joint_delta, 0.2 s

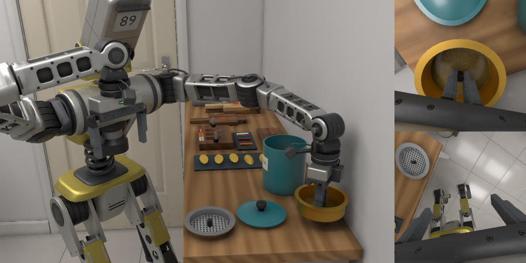R joints 128 44 -92 119 -54 98 -103, 310 -142 253, 0 0 -100, 0 -100 0, 110. L joints 96 19 -109 38 -73 84 -150, 616 235 56, 0 0 -100, -22 98 0, 12. Torso joints 375. Base. Camera 1043 -591 603, -68 64 -36, 69 72 -3

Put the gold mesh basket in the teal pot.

R500500500501500500500500 L551498513491506560496495 B500500500
